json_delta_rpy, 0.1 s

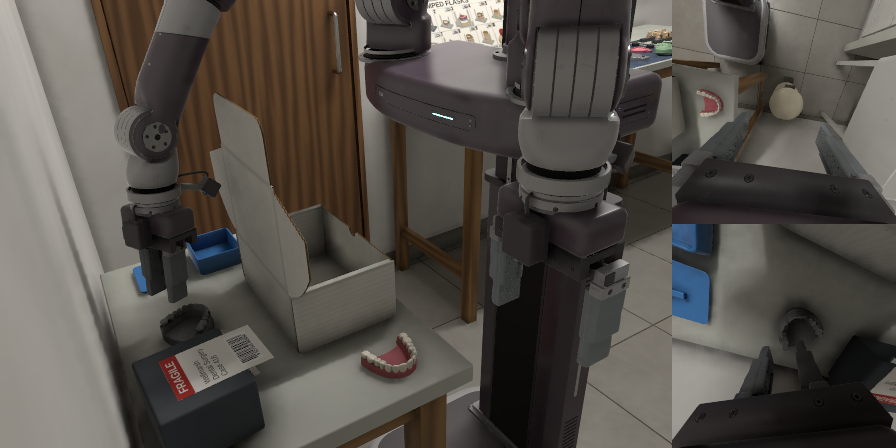R 557 -35 925, 12 7 -99, -51 86 0, 33. L 275 389 1022, -1 0 -100, 0 100 0, 94. Base. Camera 613 675 1346, -38 -81 -46, -88 46 -8

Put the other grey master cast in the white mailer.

{"right": {"position": {"x": 1.2, "y": 1.3, "z": -10.0}, "rotation": {"roll": -0.3, "pitch": 0.2, "yaw": -0.3}}}
